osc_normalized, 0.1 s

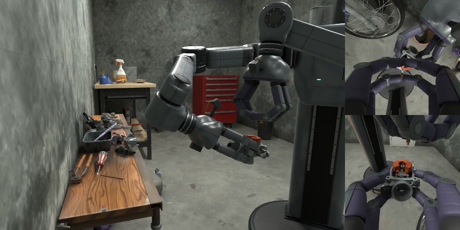R 529 -246 119, -56 69 -46, 74 66 9, 53, tips 23 -36 175, 22 36 175, -22 11 174, -22 -16 174. L 525 -216 204, 9 -9 -99, -29 -96 6, 0, tips 22 8 152, 22 -7 152, -22 -11 156, -22 10 156. Camera 1171 -130 337, -86 -47 -18, -48 88 0

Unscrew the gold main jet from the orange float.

[0.010, -0.076, -0.005, -0.011, -0.060, 0.069, 0.50, 0.000, 0.000, 0.000, 0.000, 0.000, 0.006, 0.000, 0.000, 0.000, 0.000, 0.000, 0.000, -0.011, 0.014, 0.043, -0.027, -0.017, -0.028, 1.00, 0.000, 0.024, 0.015, 0.000, -0.032, 0.022, 0.000, -0.037, 0.031, 0.000, 0.026, 0.025]
